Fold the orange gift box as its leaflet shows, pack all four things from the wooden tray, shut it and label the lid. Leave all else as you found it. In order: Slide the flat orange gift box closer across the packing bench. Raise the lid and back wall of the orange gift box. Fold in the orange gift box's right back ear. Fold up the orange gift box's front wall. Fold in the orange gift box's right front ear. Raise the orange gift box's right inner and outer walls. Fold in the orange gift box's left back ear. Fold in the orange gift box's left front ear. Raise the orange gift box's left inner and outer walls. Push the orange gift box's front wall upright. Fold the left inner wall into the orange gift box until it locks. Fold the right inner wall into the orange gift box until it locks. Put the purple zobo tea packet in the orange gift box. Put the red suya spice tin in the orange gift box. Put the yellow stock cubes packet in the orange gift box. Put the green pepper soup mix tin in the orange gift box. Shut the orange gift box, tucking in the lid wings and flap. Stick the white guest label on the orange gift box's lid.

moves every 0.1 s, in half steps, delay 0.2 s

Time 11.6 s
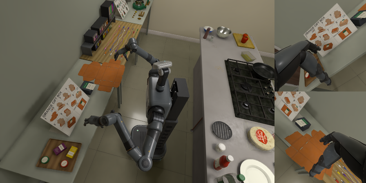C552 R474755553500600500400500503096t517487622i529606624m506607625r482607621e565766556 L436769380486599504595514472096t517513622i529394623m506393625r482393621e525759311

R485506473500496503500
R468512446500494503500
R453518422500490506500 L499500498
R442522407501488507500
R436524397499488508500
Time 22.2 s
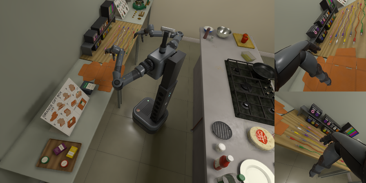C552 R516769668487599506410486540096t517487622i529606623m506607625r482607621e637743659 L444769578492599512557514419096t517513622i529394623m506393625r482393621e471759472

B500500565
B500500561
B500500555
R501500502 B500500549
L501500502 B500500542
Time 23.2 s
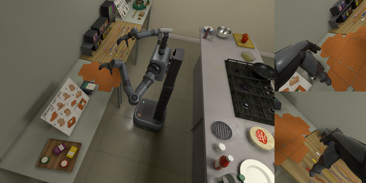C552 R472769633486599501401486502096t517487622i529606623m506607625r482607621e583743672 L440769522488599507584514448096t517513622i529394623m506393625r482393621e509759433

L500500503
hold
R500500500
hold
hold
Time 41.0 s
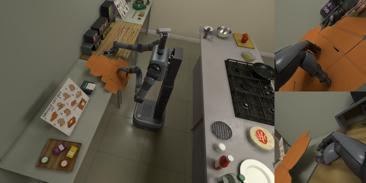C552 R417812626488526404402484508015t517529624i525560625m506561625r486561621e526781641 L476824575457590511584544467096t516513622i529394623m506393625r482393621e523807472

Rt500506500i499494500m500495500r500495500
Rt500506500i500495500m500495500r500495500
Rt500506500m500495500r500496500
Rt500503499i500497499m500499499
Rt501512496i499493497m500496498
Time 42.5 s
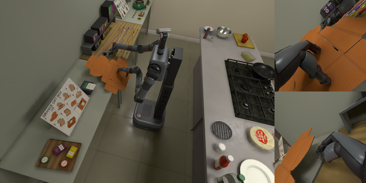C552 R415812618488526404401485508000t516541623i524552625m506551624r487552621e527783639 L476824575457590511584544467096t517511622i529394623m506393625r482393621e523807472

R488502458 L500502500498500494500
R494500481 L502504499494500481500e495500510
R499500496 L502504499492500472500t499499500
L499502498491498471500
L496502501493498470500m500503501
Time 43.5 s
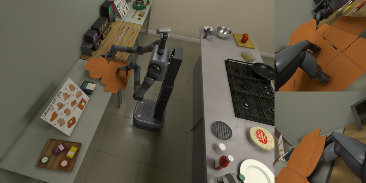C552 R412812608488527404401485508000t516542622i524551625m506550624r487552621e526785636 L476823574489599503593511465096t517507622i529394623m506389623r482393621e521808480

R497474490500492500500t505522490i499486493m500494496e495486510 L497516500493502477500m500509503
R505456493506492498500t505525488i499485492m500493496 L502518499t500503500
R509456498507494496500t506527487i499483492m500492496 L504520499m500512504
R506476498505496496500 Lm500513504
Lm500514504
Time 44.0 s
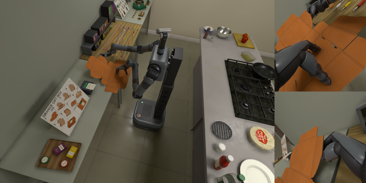C552 R413806606493529405401485503000t515544622i524550624m506551624r487552621e526784638 L475821575501600499593499464096t517513622i529394623m506388623r482393621e519808485

Lm500516504
Rt506525487 Lm500516504
Lm500517504
Lm500516503
Lm500516503
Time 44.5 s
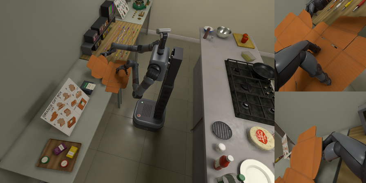C552 R413804606494530405401486502000t515545622i524551625m506551624r487552621e527783640 L475821575501600499593499465096t517513622i529394623m506390624r482393621e519808485

Lm500516503
Lm500516503
hold
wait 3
R505474488507482505500 Lm500516502
R512450474511464509500
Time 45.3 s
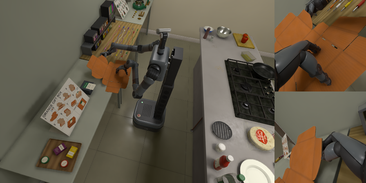C552 R413805606494530405401486502000t515545622i524551625m506551624r487552621e527783640 L475821575501600499593499464096t517513622i529394623m506392625r482393621e519808485

R518442472515462511500
R528448474516466510500 Lm500510503
R547448481520468512500 Lm500507503
R564448485526470515500 Lm500504503
R576456485531474518500i498481491r500496500e544490552 Lm500503502
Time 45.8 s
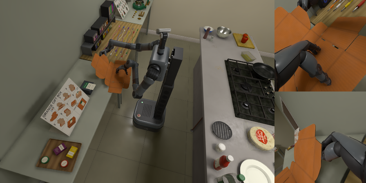C552 R418794600515540410405480475000t515545622i524551624m506551624r487552621e522776640 L475821575501600499593499464096t517513622i529394623m506401625r482393621e519808485

R581466481534476521500e554490554 Lm500501502
R587478479535480523500e561492553 Lm500500502
R591490481536484524500 Lm500498501
R592500482535488523500 Lm500497501
R588510483527492519500 Lm500496501
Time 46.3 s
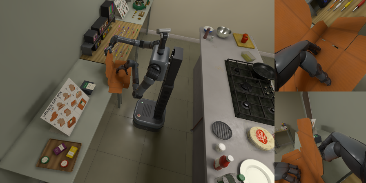C552 R440784596524568431418476448000t515545622i524550625m506551624r487548621e534774653 L476821575501600499593498465096t517513622i529394623m506400626r482393621e519808485

R578518484519494513500 Lm500496501
R562522487512496508500t506523489i499485493m500492496r500504500 Lm500495501
R533516493505496503500t506523489 Lm500494500
Rt506522489 Lm500493500
R496504501 Lm500493500
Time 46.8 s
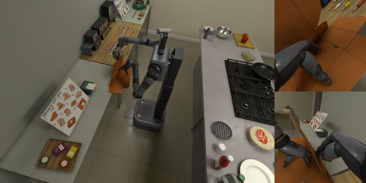C552 R462788593515585450426477437000t515545622i524550625m506551625r487548621e553773663 L476821574502600499594498465096t517513622i529394623m506398625r482393621e519808485

Lm500492500
Rt505523489 L497522500497500490500
L499522498m500494500
R494502502t504517493i499488495m500494497
R493504504t503509496i499493497m500497498
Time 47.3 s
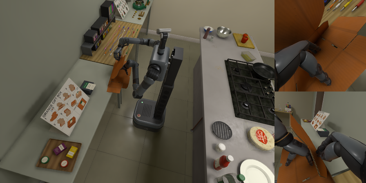C552 R464788592516586451427477436000t515545622i524550625m506551625r487552621e554773663 L476821575502600499593498464096t517513622i529394623m506393624r482393621e519808485

Rt502501499i500498499m500499500
R494504502t501498500i500500499m500501500 Lm500497501
Rm500500499
Ri500499500m500500499
R486500502499500498500m500499500
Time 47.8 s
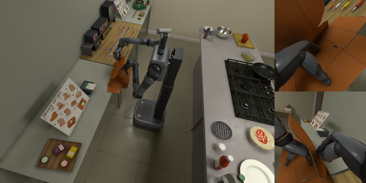C552 R463789593516586451427477436000t515543622i524552625m506552625r487552621e554773663 L477821575502600499593498464096t517513622i529394623m506392624r482393621e519808485

R460490505493500495500
R430484510487500490500 Lm500498501
R406488516477502482500t500500499
R393498519469508476500 Lm500499501
R389510518463512471500
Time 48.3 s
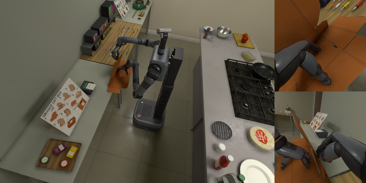C552 R456786594519582447426476437000t515542622i524552625m506552625r487552621e547773660 L477821575502600499593498464096t517513622i529394623m506391625r482393621e519808485

R394524517460518471500
R396540517461526473500t501501500
R405554518465530477500
R417564520470534481500
R433566523479534484500m500499500 L497516500m500499500
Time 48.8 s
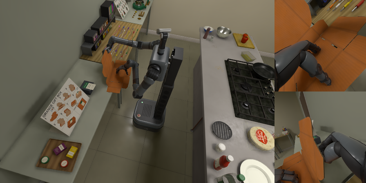C552 R428788597527553420413478456000t515541622i524552625m506552625r487552621e524774644 L476821575502600499593498464096t517513622i529394623m506392625r482393621e519808485

R450562524487528490500 L497502500
R471550522496516501500 L491490492498508491500e486492496
R497540521508502519500i500499499 L478484480502530499500
R517532520520492533500m500499499 L466480469504548505500m500501500
R531532521528484542500t501502500 L461480460505558506500
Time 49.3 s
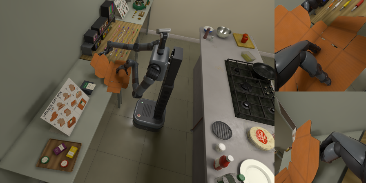C552 R412803602511535407404481481000t515541622i524552625m506551625r487552621e514773633 L476820574505600498592495462096t517513622i529394623m506391625r482393621e517807485

R538534523533480548500 L462484461505562506500
R538536526533478551500i500498500e527512522 L469496466504564505500m500501500
R538534526531478549500e529514522 L475504474501564502500
R538530523532480547500e531520521 L479506476499562498500
R531526518525484536500e529518515 L481508474499560498500
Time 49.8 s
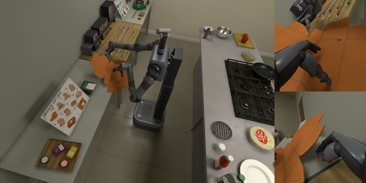C552 R419813608504560420421453460000t516542622i524552625m506551624r487552621e517775635 L466817565499600500560501420096t517513622i529394623m506392625r482393621e512800467

R516514510511492519500 L482508476499558498500
L484506482499548498500
L492504491499526498500
hold
hold
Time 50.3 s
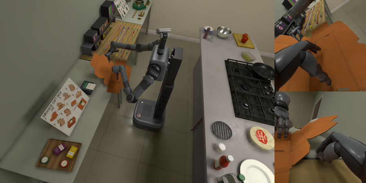C552 R425818613494573432441443444000t516541622i524552625m506551624r487552621e523779639 L461819559500600499510499401096t517513622i529394623m506393625r482393621e504789459

hold
L500500500
hold
R503500497
L501500502
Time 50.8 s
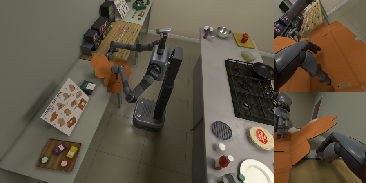C552 R425818613495573432440443444000t516541622i524552625m506551624r487552621e522779639 L461819558500600499507499400096t517513622i529394623m506393625r482393621e503789459

R503498500
hold
hold
L498512501t500499501i500501501m500502500r500502500
L498524501t500496501i500504501m500505500r500505500
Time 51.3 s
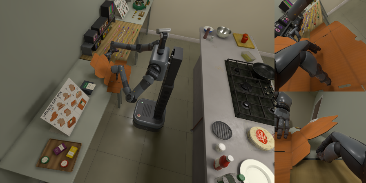C552 R426818612495573432440443444000t516541622i524552625m506551624r487552621e523779639 L461819559500600499507499400096t517513622i529394623m506393625r482393621e503789459

L498528501t500495501i500504501m500505500
L497526500t500493502i499507501m500505500r500505500
L499522496t500494501m500506500r500505500
L499520496m500505501
hold
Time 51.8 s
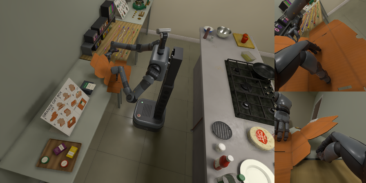C552 R426818612494573432440443444000t516541622i524552625m506551624r487552621e523779639 L460822560499600501507501400092t517508623i528401625m506397623r483400621e504790459

Lr500501500
R503502500
R526502499501498502500 Lt500497502i500503501
R553504497501494504500 Lt500485504i499510502m500508502
R573504493500492506500 Lt500473504i499516502m500512502
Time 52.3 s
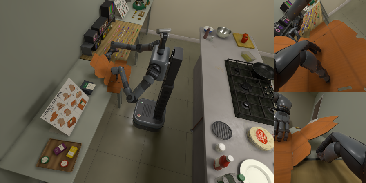C552 R426818612495573432441443444000t516541622i524552625m506551624r487552621e524780639 L460823560499600502507502400091t517507623i528402625m506398623r483403621e504790459

R580502490499490508500 Lt501468503i499518501m500513501
R583504487502484514500e574524526 Lt501470502i499517501m500512501
R580506483504478517500 Lm500508500
R567506477507476523500 Lt502484500i500508500m500501500
R552504469508476528500 Lt502493499i500503500m500497500
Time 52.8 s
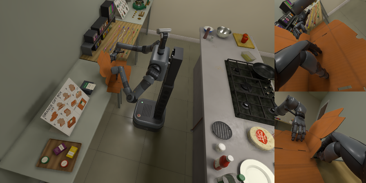C552 R446818610494573432450439438000t516541622i524552625m506551624r487552621e544789647 L460822559499600500507500400070t516496626i527410626m506409625r483403621e504790459

R529504454510476533500 Lt501499499i500499500m500495500
R508506441511478541500 Lt501501499i500498500m500496500
R488506437510484539500 L499524496499500498500t501503499i501496499m500497500
R474506438507488536500 Lt501505499i501495499m500497500
R466504447505490530500 Lt501505499i501494499
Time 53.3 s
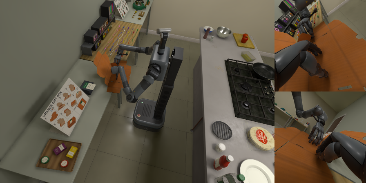C552 R458819600486577437484436425000t516541622i524552625m506551624r487552621e552793646 L460822559500600500507500400068t516493625i527411626m506407625r483403621e504790460

R464504457504494523500 Lt501506499
R477504475503498513500 Lt501506500m500497500
R493504495501500502500 Lt501506500i500498500
R512502521499500490500
R525500542497500481500e515488527 Lt501507499
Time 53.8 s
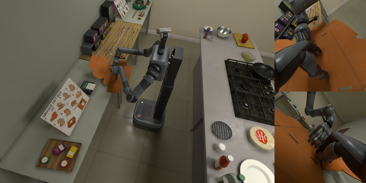C552 R451820587471574439506438422000t516541622i524552625m506551624r487551621e547796640 L460822560499600500507500400073t516495624i528406625m506407624r483403621e503790460

R531498549496500477500
R529498546496500477500
R518500527498500486500 Lm500496501
R505502509
hold
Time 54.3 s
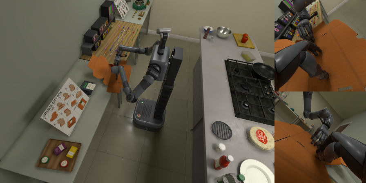C552 R458820597482576438496436423000t516541622i524552625m506551624r487552621e551794645 L460822560499600500507500400075t516497624i528404625m506407624r483403621e503790460

Ri500499499
hold
hold
R494502500 Lt500504500
hold
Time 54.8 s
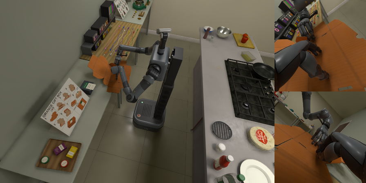C552 R459820598484577438495436423000t516541622i524552625m506551624r487552621e551793646 L460822560499600500507500400077t517498624i528404625m506407624r483403621e504790460

hold
R496502498
hold
hold
hold
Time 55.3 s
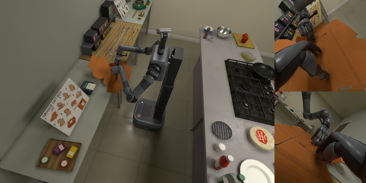C552 R458820598484577438495436423000t516541622i524552625m506551624r487551621e551793646 L460822560499600500507500400077t517498624i528404625m506407624r483403621e504790460

R522488508493508498500t500498501i500502501m500503501r500504501
R549472514485516497500t500480503i502517503m500519503r498518503
R576460519478522495500t499464502i503534502m500539502r497537501
R593454521473524496500t500460499i503535500m500538499r497537499
R607464512472522500500
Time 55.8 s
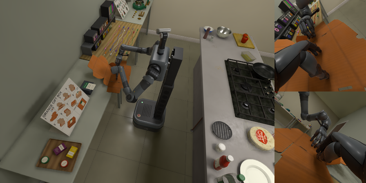C552 R465815600480572434488431429017t516530625i525563627m506563627r486564624e566795647 L460822560499600500507500400077t517499624i528404625m506407624r483403621e504790460

R615480502470520505500t502487498i501513497m500511497r499512498e649504466
R615492494470518507500i501507498m500504499e641500446
R612500489471516509500e628496431
R594508481475512511500
R575516471476512512500
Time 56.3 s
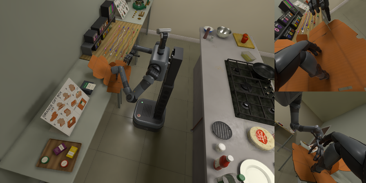C552 R492808601465554424479416450082t517497623i528595625m506596624r483597621e597796641 L460822560499600500507500400077t517499624i528404625m506407624r483403621e503790460

R555528451476514512500
R541540434476514512500
R528552424479514512500e522510421
R518564422481514511500e507514428
R508574433485510510500
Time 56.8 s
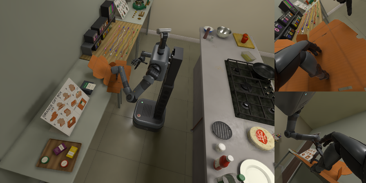C552 R512814588447529420485404476084t517497623i528597625m506597625r483597621e619797614 L460822560499600500507500400077t516499624i528404625m506407624r483403621e504790460

R499580446488504508500
R492580457491502505500
R492578460493502504500e458524494
R493572464495502504500e459522511
R494562471497502503500e463520505
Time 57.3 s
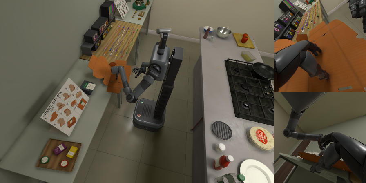C552 R513833573440513421492401489084t517497623i528597625m506597625r483597621e611804603 L460822560499600500507500400077t517499624i528404625m506407624r483403621e504790460

R496538483
hold
hold
hold
hold
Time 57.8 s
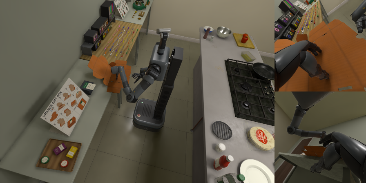C552 R512844567438510422494401492084t517497623i528597625m506597625r483597621e606807604 L460822560499600500507500400077t517499624i528404625m506407624r483403621e504790460

hold
hold
R497500503
hold
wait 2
R474500494
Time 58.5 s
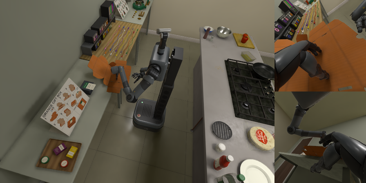C552 R512844568439511422494401492084t517497623i528597625m506597625r483597621e606807604 L460822560499600500507500400077t517499624i528404625m506407624r483403621e504790460

R450500490
R441500489
R448498491
R466492494
R485484497502500499500
